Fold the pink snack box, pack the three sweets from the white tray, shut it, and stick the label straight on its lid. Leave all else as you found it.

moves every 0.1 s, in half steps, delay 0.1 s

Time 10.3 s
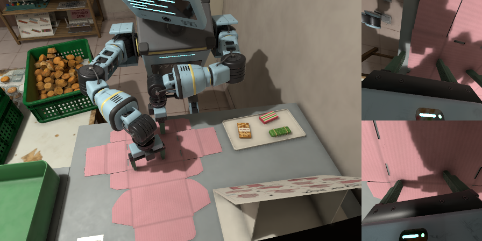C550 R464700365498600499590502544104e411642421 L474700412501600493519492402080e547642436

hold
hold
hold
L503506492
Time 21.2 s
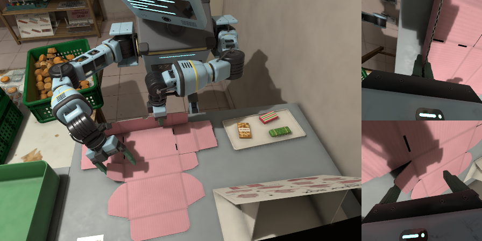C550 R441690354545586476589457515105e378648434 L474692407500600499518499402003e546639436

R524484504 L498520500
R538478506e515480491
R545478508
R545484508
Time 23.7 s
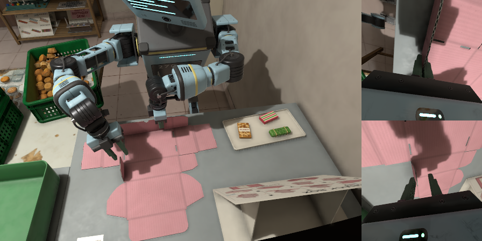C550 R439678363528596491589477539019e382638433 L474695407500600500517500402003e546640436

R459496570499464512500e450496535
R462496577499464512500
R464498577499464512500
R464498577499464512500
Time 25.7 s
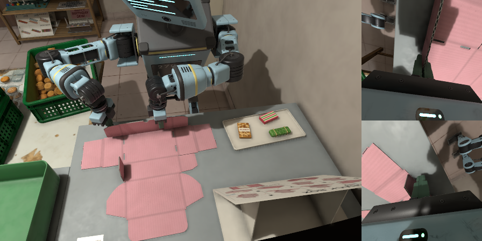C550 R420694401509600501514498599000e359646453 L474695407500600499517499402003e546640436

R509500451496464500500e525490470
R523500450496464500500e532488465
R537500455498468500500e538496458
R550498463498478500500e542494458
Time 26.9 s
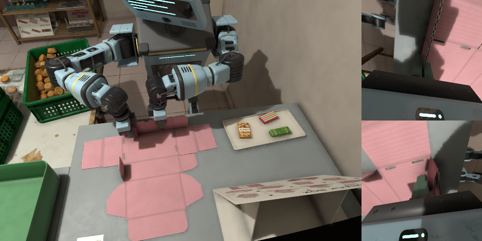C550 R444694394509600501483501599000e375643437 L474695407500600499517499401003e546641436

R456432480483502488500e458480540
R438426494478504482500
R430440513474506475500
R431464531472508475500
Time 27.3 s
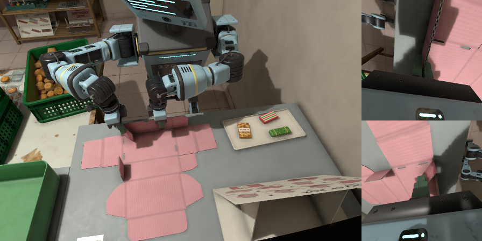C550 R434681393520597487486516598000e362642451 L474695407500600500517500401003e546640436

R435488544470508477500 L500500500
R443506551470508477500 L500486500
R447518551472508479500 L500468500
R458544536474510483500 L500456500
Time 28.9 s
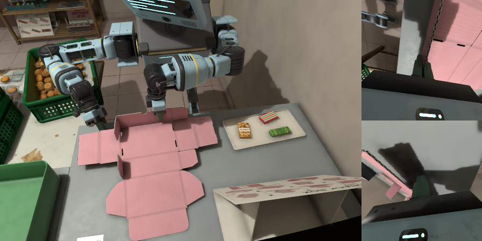C550 R417697394538576448505554584000e345655480 L474682407500600499518499402003e545634438

hold
R500498500 L500518502
R502498500 L500536502
R504498500 L500544500
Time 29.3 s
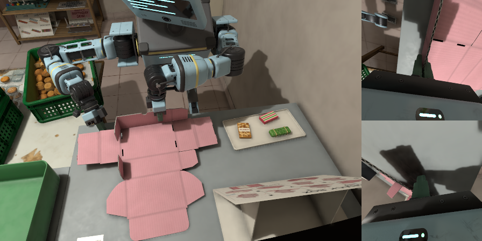C550 R417697394538576448505554584000e345655480 L474686407499600499518499402003e546636437

R504496500 L502544500
R504496500 L502544502e496518496
R506494501 L502540502e496514498
R514488499 L502526502e494506499
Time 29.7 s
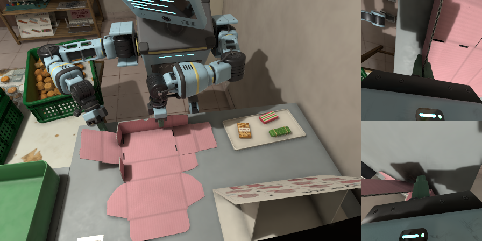C550 R418696394538576448505554584000e345655480 L474694407498600498519499402003e547640436

R522480498 Le494506499
R526476501
R528476503 L500504502
R528476505
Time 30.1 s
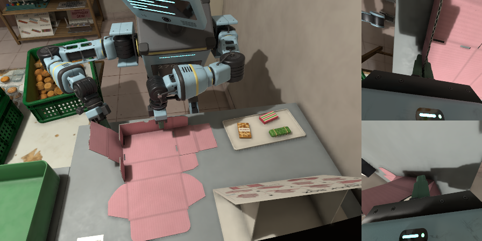C550 R423692395538576448506555584000e347654476 L474695407499600499519499402003e547640436

R526478505500500500500e508486481
R516486502
R504494504502500500500
R479494532506498505500
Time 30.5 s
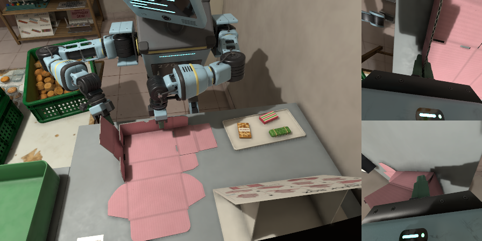C550 R426689395537576447506555583000e347652474 L474695407499600499518499402003e546640436

R460482558511496509500
R470472555519494512500
R497466534523492516500
R517462516526492521500
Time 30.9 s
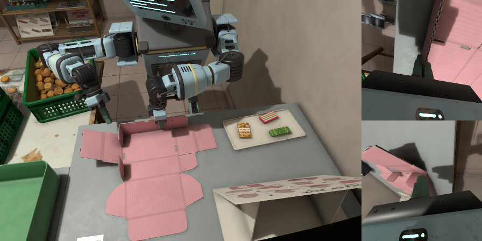C550 R422682406530586460496543590000e346651478 L474695408500600499517499401003e546640436

R527462507530492521536e538460415
R538466498532492519500e547450410
R545476492532494517500
R552488487533494515500
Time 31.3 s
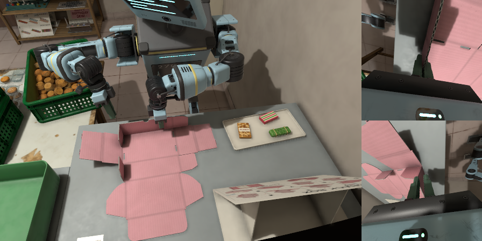C550 R429676406520596481488522597026e356642459 L474695408500600499517499401003e546640436

R556502481531494513500
R552534481525496509500
R544564486518498504500 L500504498500500500533
R529586493510498501500e519526474
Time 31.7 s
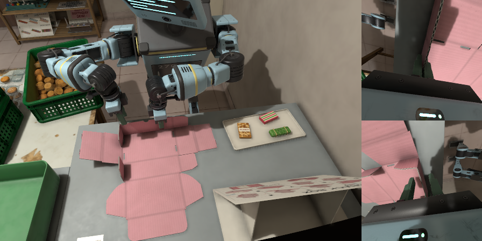C550 R440682402514599501483502599036e369640444 L474695408501600499517499401013e546640436

R518590500e507528487
R508560503e500518496
hold
R500500500
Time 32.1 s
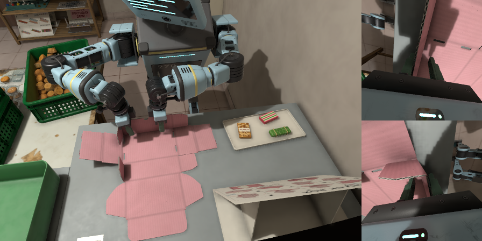C550 R443695402514599502483500599036e369644442 L474696407500600499517499401036e546640436

R500500500500500500464 L500498500
hold
hold
hold
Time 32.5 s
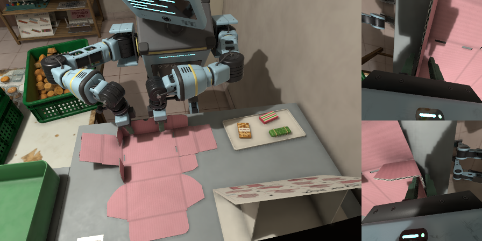C550 R443695402514599502483501599005e370644442 L474695407500600499517499401036e546640436

hold
hold
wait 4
L500500502
hold
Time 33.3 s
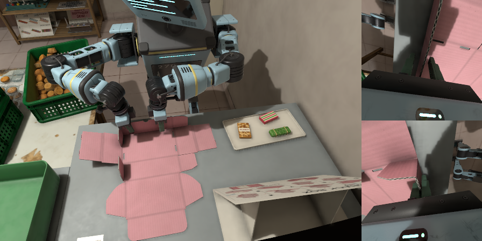C550 R443695402514599502483501599002e369644442 L474695407500600499517499401036e546640436

hold
hold
L500452500
L504410502500500502464
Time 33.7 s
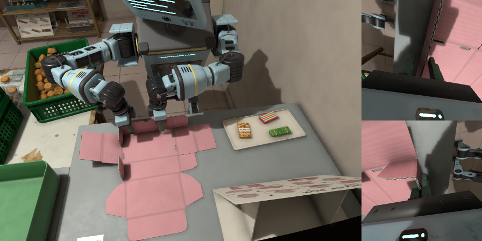C550 R443695402514599502483501599002e369644442 L474692408500600500517499401036e546639436

L523412514499500506500e533456509
L548442527499500508500e567468509
L573472537499500510500e600486510
L582500542499500510500e613504513
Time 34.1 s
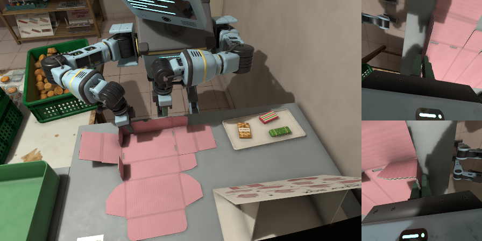C550 R443695402514599502483501599002e369644442 L484678413495600498517499401000e559632438

L573532537499500508500e597522512
L552556527e562532506
L527574515e530538499
L508574505e509534495
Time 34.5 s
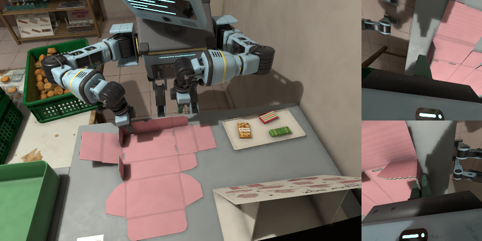C550 R443695402514599501483501599002e369644442 L495688419491600497517499401000e575638440

L500548500
hold
L500502500
L500500500
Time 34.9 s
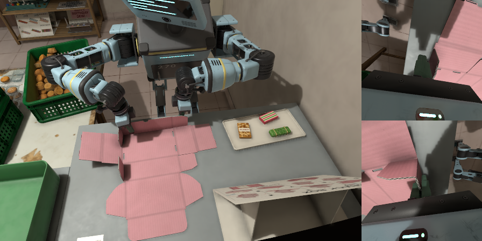C550 R443695402514599502483501599002e369644442 L495695419491600498517499401000e575640439

L502500496
L510500477
L518500456
L515500445
L504500442
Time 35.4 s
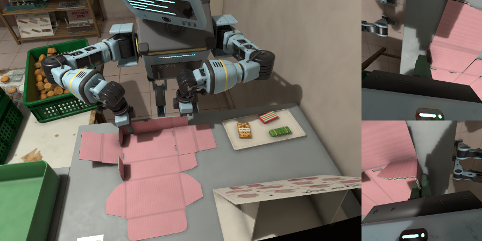C550 R443695402514599501483501599002e369644442 L498694412491600498517499401000e575642439

L487500444
L475500447
L462500456e447494489
L453500467e443494490
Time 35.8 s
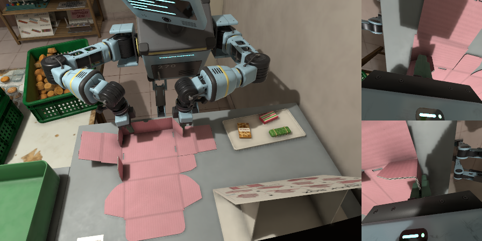C550 R443695402514599501484501599002e369644442 L494695401491600498517500401000e566643437

L446498481
L442500494
L443500510
L448500521
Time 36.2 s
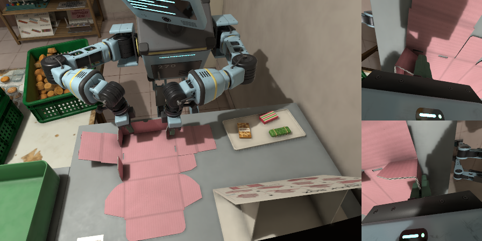C550 R443695402514599501483501599002e369644442 L483694398491600498517500401000e554643436

L468500515
L489492505
L500456500
L502418498500498500540e495454510
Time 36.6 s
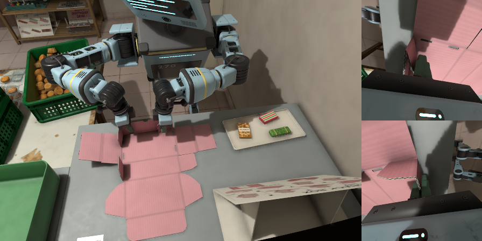C550 R443695402514599501483501599002e369644442 L477693400491600498517500401000e551641436

L507422495500490502540e495454508
L509444489498480504540
L516472483498470504540
L520488480497466506540
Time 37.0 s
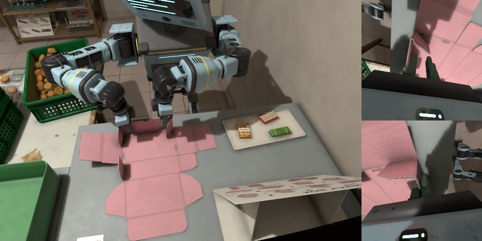C550 R443695402514599502483501599002e369644442 L479678399490599496527499404037e552634437

L520496478495464506540
L522496478495464506540
L520496480495464508533
L522496478495462508500e524490504
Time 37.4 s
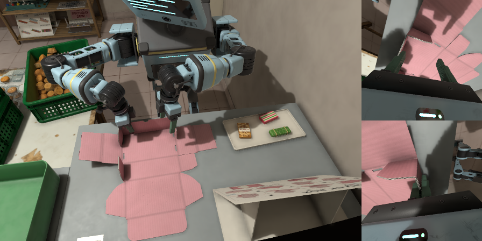C550 R443695402514599501483501599002e369644442 L483677394487599490553498415094e557634438

L520496478497464506500
L520496478497464506500
L520496478497464508500
L520498476497464510500
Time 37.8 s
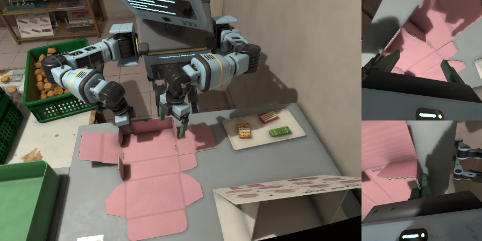C550 R443695402514599501483501599002e369644442 L487676389486598483574499433106e561632438

L519500474497464510500
L517504472499466512500
L517504470501466514500e516504502
L517506468500466516500e516504502
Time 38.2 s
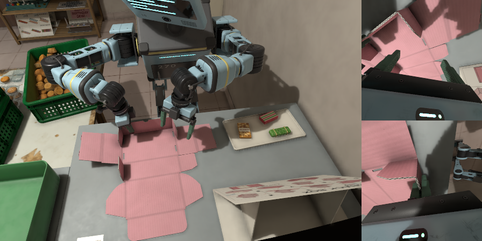C550 R443695402514599501483501599002e369644442 L492676383483596478589506455106e565633439

L515506467498466516500
L515508467501466514500
L515506465500466516500
L515506465500466516500
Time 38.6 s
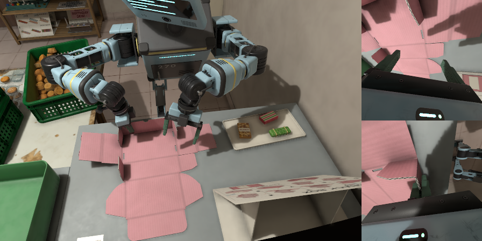C550 R443695402514599502483501599002e369644442 L495677375477593472597519483106e567636439

L517506466500468516500
L517506466498468516500
L517506468498466516500
L513504469501468514500e506502503
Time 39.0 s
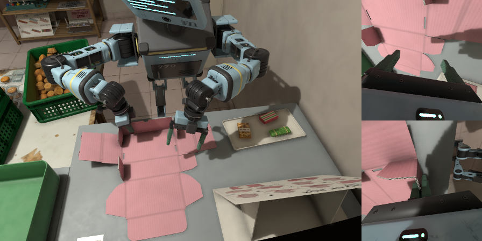C550 R443695402514599502483501599002e369644442 L499679368474591467596529505106e570638439

L508504481501480508500
hold
L500500500
hold
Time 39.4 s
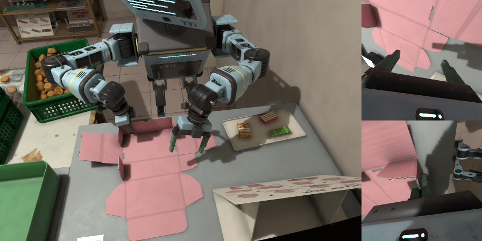C550 R443695402514599502483501599002e369644442 L500679365474590464593534517106e570638439

R500498500500500500506 L502504500498500502500
R500486500 L508530501497500510500
R500470500 L516556504498502516500
R502464500 L512566503499502512500
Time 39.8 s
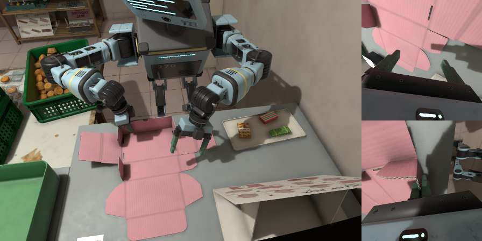C550 R443692402514599501483501599002e369643442 L502685365468587463590540516106e575643439

R502464500 L502556500499500506500
R498464500 L496534502
R498464500
R502464500
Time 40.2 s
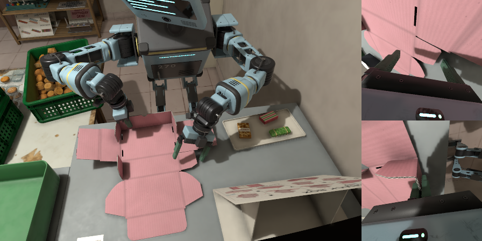C550 R442684402514599501483501599003e370640442 L502693366466586463589542515106e577648439

R502468500
R500480500
L498500498
L488500497
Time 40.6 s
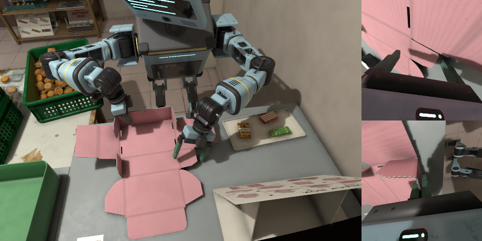C550 R443679402514599501483501599003e371639442 L502693365466586463589542515106e577648439

R500500500 L476498496e478494494
Re500492502 L470498495e475490493
R500502500 L470498495
R500514500 L480498496
